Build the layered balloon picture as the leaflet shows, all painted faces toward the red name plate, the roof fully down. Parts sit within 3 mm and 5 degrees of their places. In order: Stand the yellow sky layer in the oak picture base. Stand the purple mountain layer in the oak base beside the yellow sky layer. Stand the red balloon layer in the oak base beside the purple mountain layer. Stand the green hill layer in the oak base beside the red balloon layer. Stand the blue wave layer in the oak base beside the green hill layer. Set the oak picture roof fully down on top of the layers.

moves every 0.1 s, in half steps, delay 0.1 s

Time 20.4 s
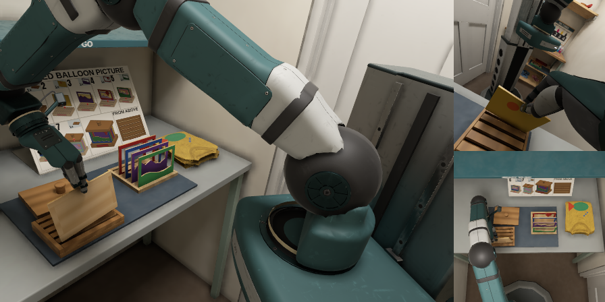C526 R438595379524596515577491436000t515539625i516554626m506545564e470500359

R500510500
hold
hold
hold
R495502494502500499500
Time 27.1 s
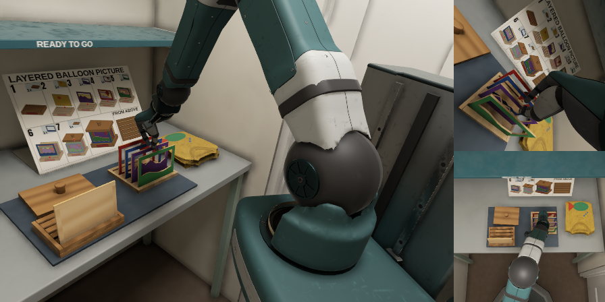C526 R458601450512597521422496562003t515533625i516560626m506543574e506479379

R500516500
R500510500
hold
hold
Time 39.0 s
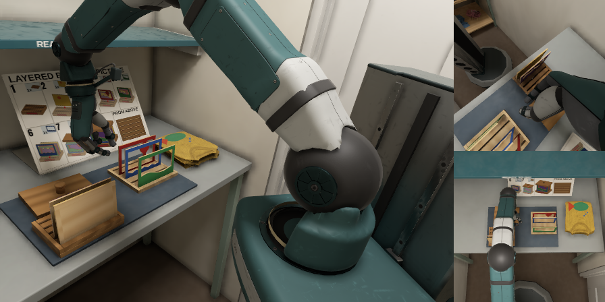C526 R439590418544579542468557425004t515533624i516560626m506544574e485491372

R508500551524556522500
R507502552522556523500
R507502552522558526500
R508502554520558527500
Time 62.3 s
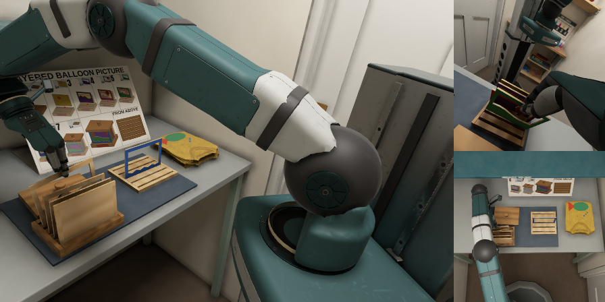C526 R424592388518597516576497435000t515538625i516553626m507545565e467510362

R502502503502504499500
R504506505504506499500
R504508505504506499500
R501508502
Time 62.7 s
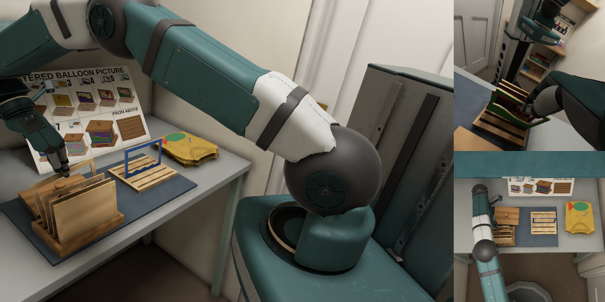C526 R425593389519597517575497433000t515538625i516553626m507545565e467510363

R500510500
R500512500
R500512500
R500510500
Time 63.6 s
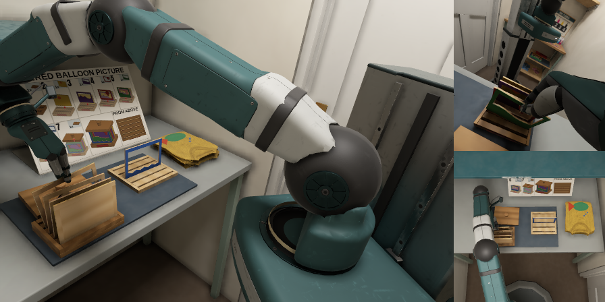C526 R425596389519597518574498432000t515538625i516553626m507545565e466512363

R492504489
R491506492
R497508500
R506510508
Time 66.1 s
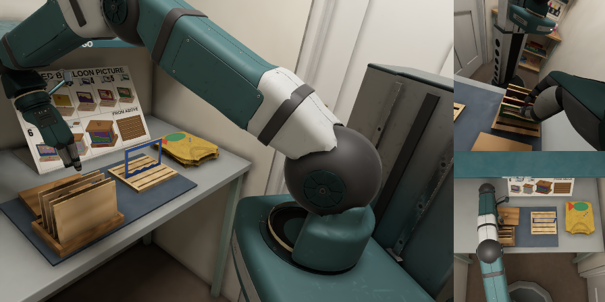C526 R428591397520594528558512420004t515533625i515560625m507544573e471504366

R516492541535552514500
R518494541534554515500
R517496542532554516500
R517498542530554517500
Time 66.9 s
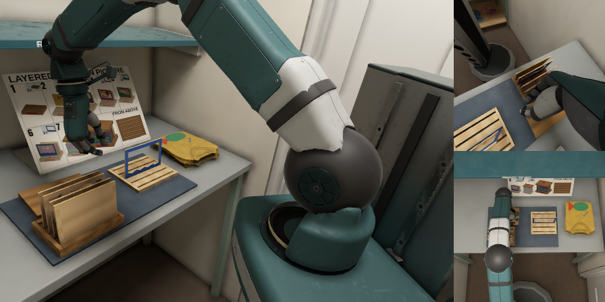C526 R435589415532582548483555418004t515533625i516560626m506544574e484489370

R516500545520558520500
R515502544518558521500
R516502545517556522500
R516502545516556525500
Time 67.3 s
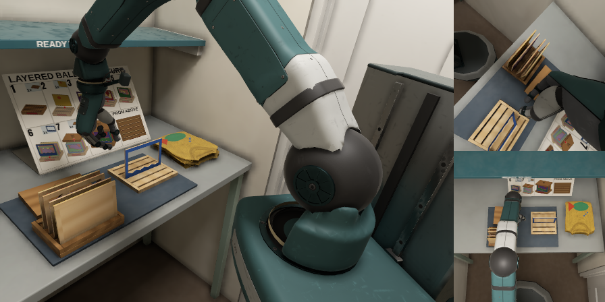C526 R439589424541580544445560442004t515533625i516560626m506544574e490485371

R518504544515558526500
R518504544515558526500
R518506544513556528500
R519506546513556530500
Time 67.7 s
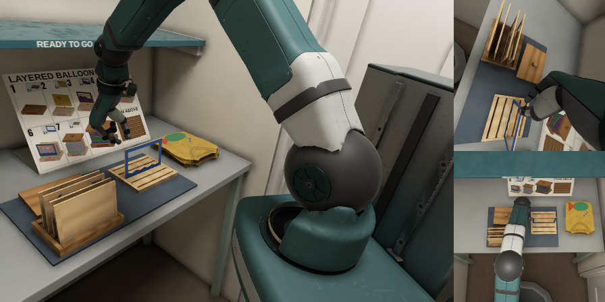C526 R442590433543583535418552478004t515533625i516560626m506544574e495482373

R521508544511554532500
R521510544510554533500
R522510546511554534500
R522512546509552536500
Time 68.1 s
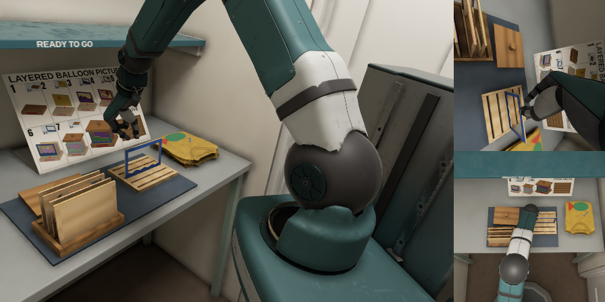C526 R446592441537589527407536512004t515533625i516560626m506544574e500480375

R522512543508550537500
R520514540506544535500
R519512536506538531500
R515510526505528524500
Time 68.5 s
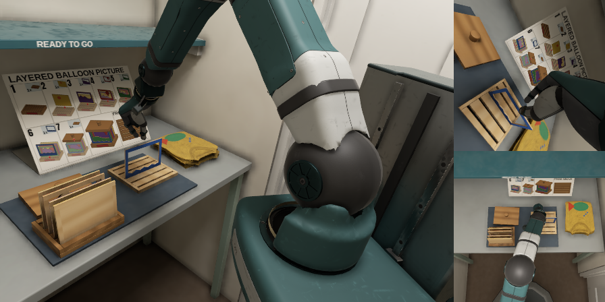C526 R449595451521596520414508550004t515533625i516560626m506544574e504480378

R510506517505518516500
R506502508503508508500
hold
hold
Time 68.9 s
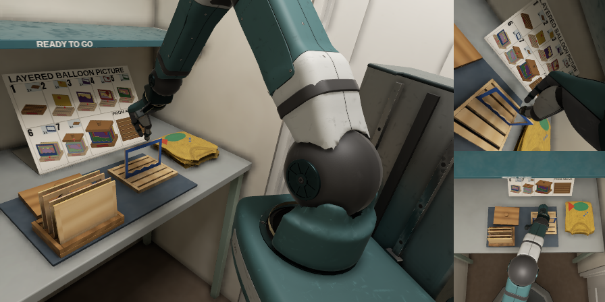C526 R451596455511597520422496562004t515533625i516560626m506544574e505481380

hold
R500512500
R500524500
R500532500
R500528500
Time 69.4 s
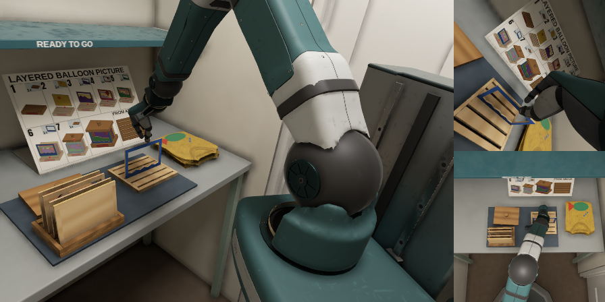C526 R451597455512597520422496562004t515533625i516560626m506544574e504482381

R500522500
R500516500
hold
hold
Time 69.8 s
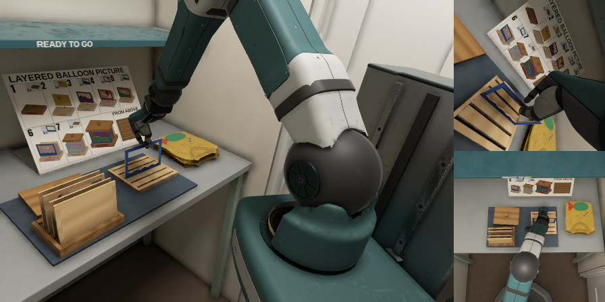C526 R451603455512597521422496562004t515533625i516560626m506544574e503485383

hold
Rt500506500i500495500
hold
Rt500506500i501494500
Rt500506500i501494500
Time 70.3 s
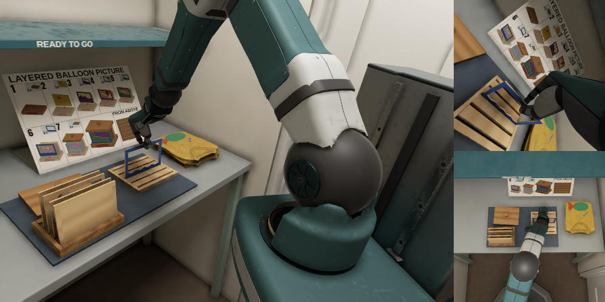C526 R451603455512597521422496562000t515537625i516557626m506544574e503485383

R496496495t500503499
R490490487498500501500t501506498i501495498m500500499
R486484481497500502500t501508497i501493497m501500497
R483480478497500502500
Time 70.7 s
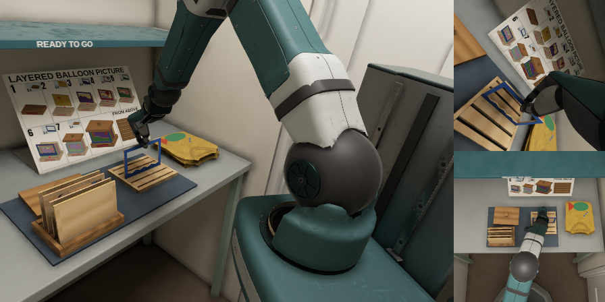C526 R451603454511597520422496562000t515539625i516554626m506544574e503484382

R482480476495500504500t500510497i501491497m500500497
R480482473495500504500m500500497
R480484473495500504500t501509498m500500497
R481486474495500504500
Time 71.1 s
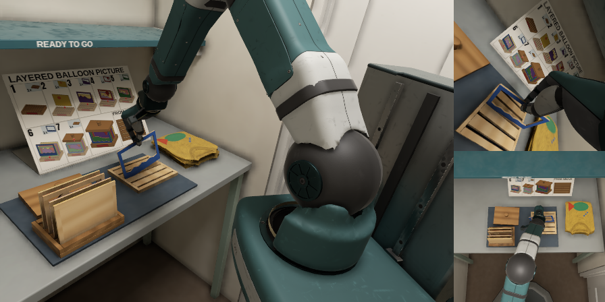C526 R447599449509598517422496562000t515541625i516555626m506544570e502481379

R484484479m500500497
R490474487
R496470495
R499472498m500501498
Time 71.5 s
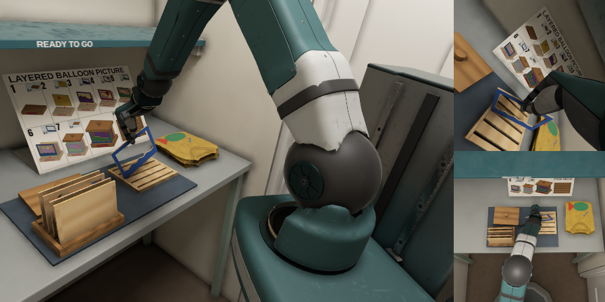C526 R444595445508598516422496562000t515541625i516555626m506544567e503479375

R498478501
hold
hold
hold
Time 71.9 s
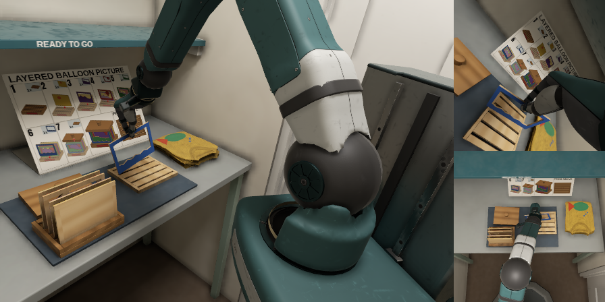C526 R444591445508599515422496562000t515541625i516555626m506545565e504477374

R498498494501492494500
R493496488502482486500
R487496480503470478500
R484496475504462472500
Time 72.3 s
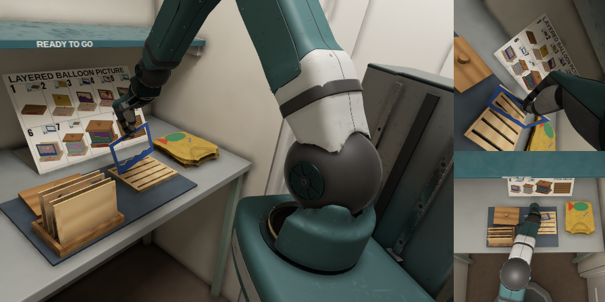C526 R444590444511598517418499558000t515541625i516555626m506545565e504476373

R483494470504456469500
R482492469503454470500
R482494469503452470500
R482494469503452470500
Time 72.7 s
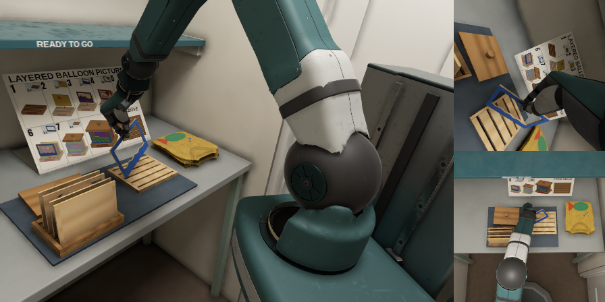C526 R441589438525594525407516532000t515541625i516555626m506545565e502476371

R483494468501452472500
R483494468500452473500
R483496468501452474500
R484496469499450476500
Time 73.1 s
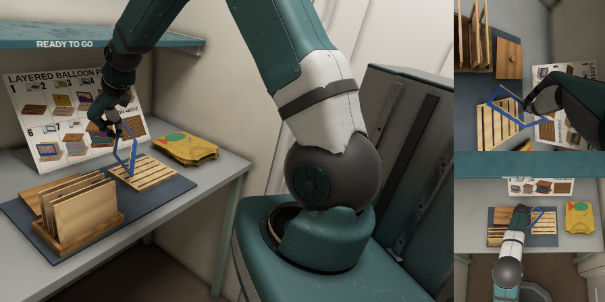C526 R438588432532587536406535499000t515541625i516555626m506545565e499477369

R484496469499450476500
R484496469498450477500
R484494469498450477500
R486494471495450476500
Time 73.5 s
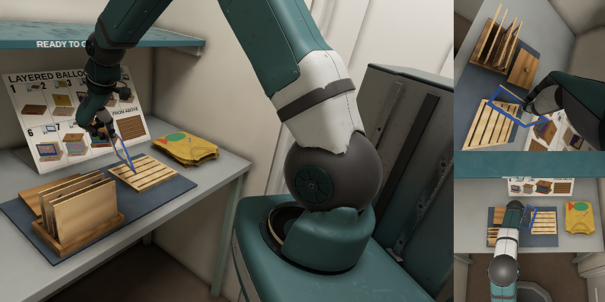C526 R435587427532582547417549472000t515541625i516555626m506545565e495478367

R486496471493450478500
R486496471493450478500
R486496471492450479500
R486496471490450480500
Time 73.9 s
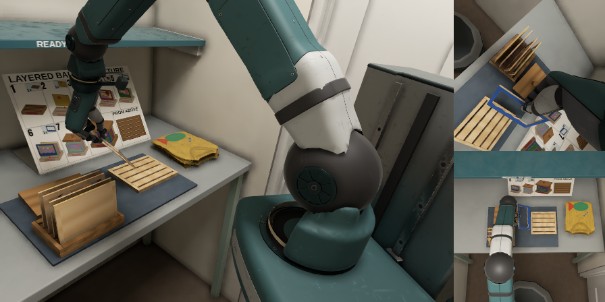C526 R432586421526579556445560441000t515541625i516555626m506545565e492480366

R486498471490450480500
R486498471487450480500
R486498471486450481500
R486500471484450482500
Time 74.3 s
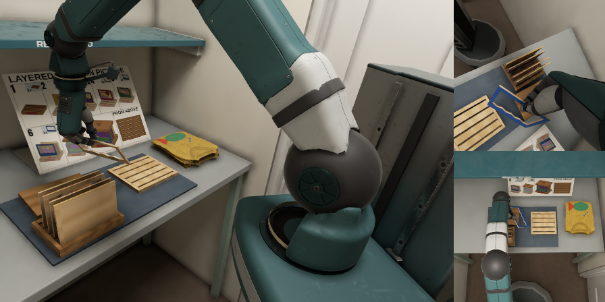C526 R428585415516580558479560423000t515541625i516555626m506545565e487483365

R486500471483450480500
R486502471480452480500
R486506468477454480500
R487508470477454480500
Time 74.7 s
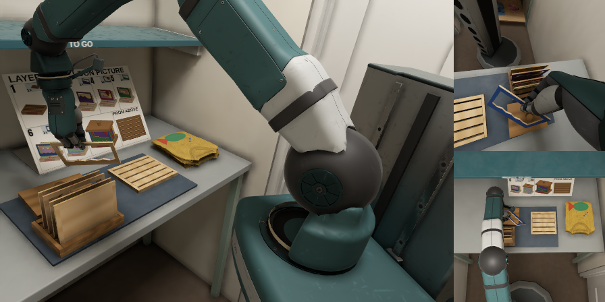C526 R425585409508585552516550415000t515541625i516555626m506545565e482488365

R488512467476456481500
R489514466473456480500
R491518464472458479500
R491520464469460478500
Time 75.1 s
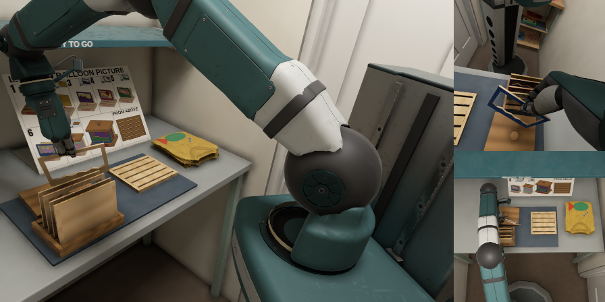C526 R423587401506592539549531419000t515541625i516555626m506545565e475497365

R490520467470464480500t502509497
R493518470475472484500
R496514478482480489500
R498510487487488492500
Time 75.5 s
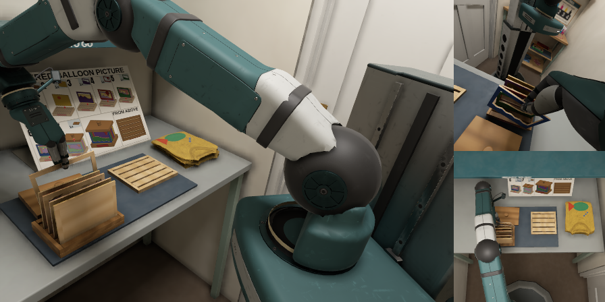C526 R421591394511597522572507431000t515541625i516555626m506545565e468509364

R500506493494494495500
hold
hold
hold
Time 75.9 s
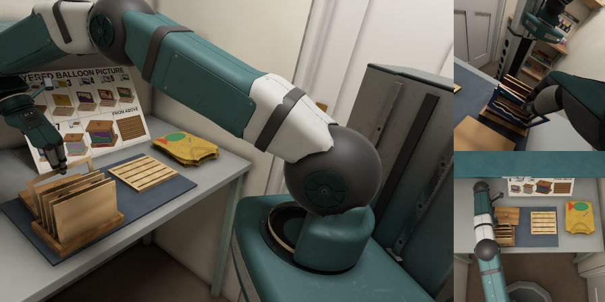C526 R421593392514598517576500435000t515541625i516555626m506545565e466513364

R501506504498498504500
R502514509496494505500
R503516508
R501514504
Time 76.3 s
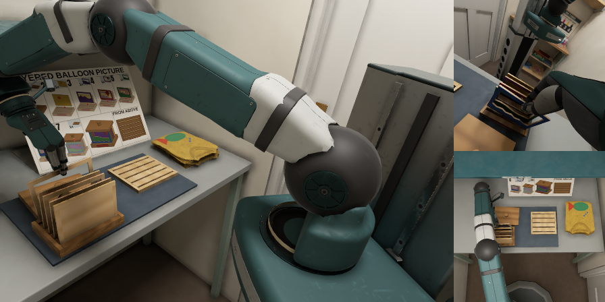C526 R421594392512598516577501436000t515541625i516555626m506545565e466513364

R500512500500500500500
R500510500
hold
hold
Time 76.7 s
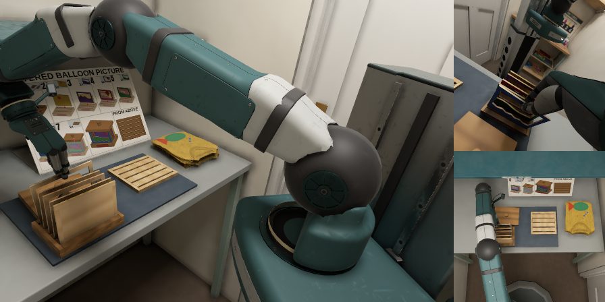C526 R421597393511598515577501437000t515541625i516555626m506545565e466514365

hold
R495502494
R493506490502500499500
R494508492
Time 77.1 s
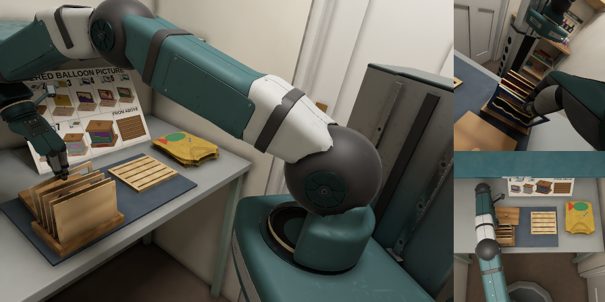C526 R421597392512598515577501437000t515541625i516555626m506545565e466515365

R499508498
R504508505
R506508508498500501500
R506506508
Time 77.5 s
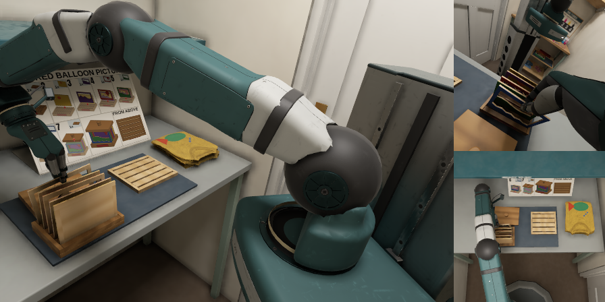C526 R421599392512598516577501436000t515541625i516555626m506545565e465516365

R506506508498500501500
R504506509
R504506509500500503500
R502504506
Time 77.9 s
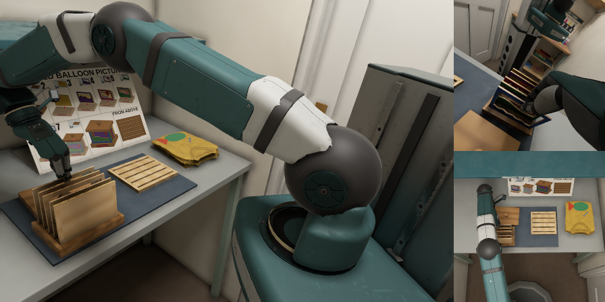C526 R422600394511598515577501436000t515541625i516555626m506545565e466516366

hold
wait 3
Rt501504499i501496499
R498500501t501500500i500499500
Rt500498500i500502500
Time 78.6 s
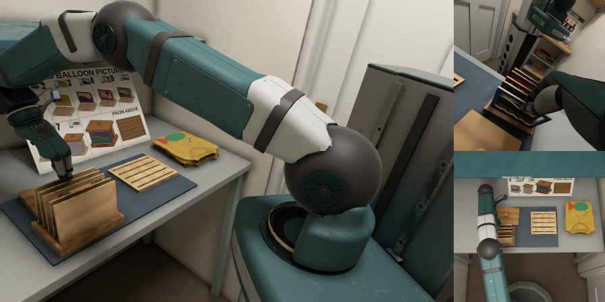C526 R422601395510598515577501437000t515540625i516555626m506545565e466516366

R498496501t500496500i499504500
R498484501t500494499i500505499m500500502
R498472501t500499499i500500499m500498503
R498462501503502500500t500496500i500502500m500499504
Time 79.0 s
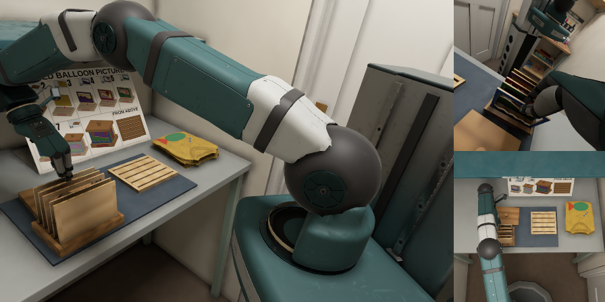C526 R421599395510598515577501436001t515536625i516559626m506545566e466516366

R498458501507508502500t500498500m500500502
R494460502518518504500m500500502
R489464506525528506500i500501500m500500502
R483472510532540509500m500500502
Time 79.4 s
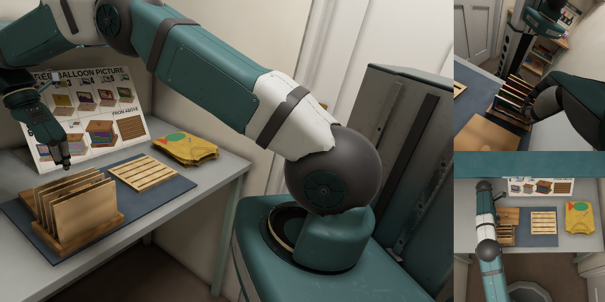C526 R420591396510597522571509430003t515534625i516560626m507544569e468510365

R481480514536548511500m500500502
R482488513537552512500m500500502
R482492513534554515500m500500502
R482498513531554514500m500500502
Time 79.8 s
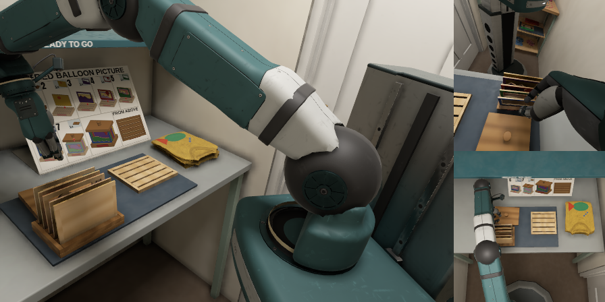C526 R417587399513590541543532416003t515534624i516560626m507544572e470504364

R484502515529554516500m500500502
R485508516526556518500
R486512515524556519500
R488516514523558520500
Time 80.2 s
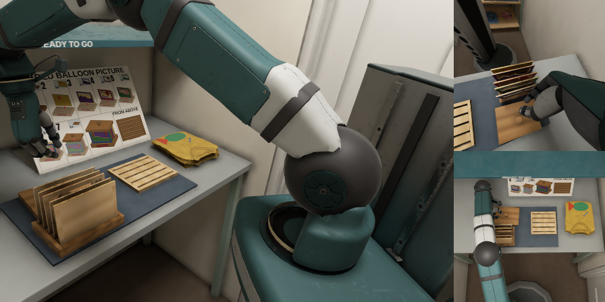C526 R414587402521583551510550414003t515534624i516560626m507544574e472500363

R488520514518558521500
R489524516517558522500
R489526516515558524500
R491528514512558523500
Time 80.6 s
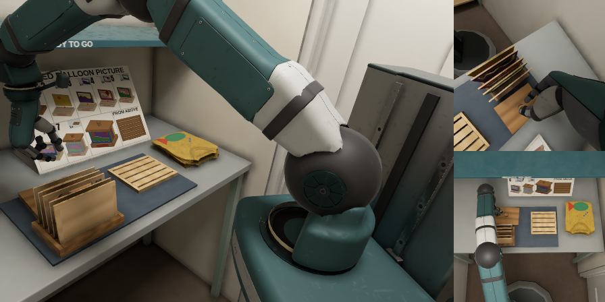C526 R412592405532580551463560429003t515534624i516560626m507544574e474497363

R491528514511558524500t500495500i499505500
R494530515508558527500t500486500i499514500
R494530515506558528500
R494532515504558529500
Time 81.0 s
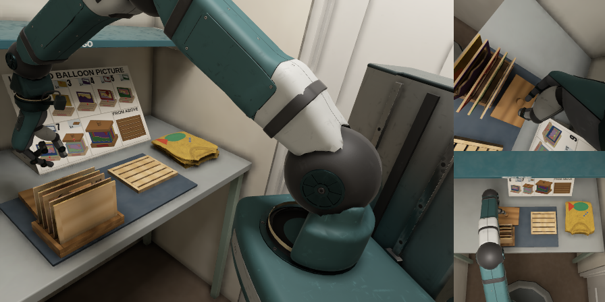C526 R410597407537582543432556452010t515529625i515565626m507544574e476495364

R494532515503558530500
R495534516500556530500
R495534516498554531500t500499500
R496534515497554532500
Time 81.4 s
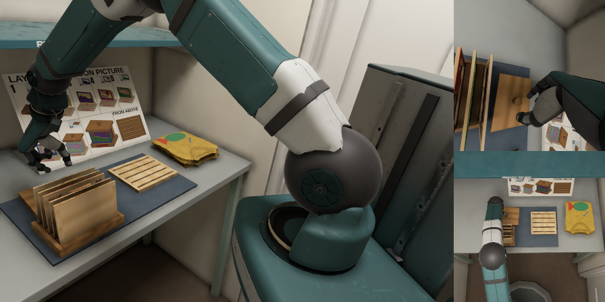C526 R409605411534590528408538491024t515520624i515574626m507544574e478494366

R496532515495554534500
R498530514494548532500
R498526511496538528500
R499520508496528521500
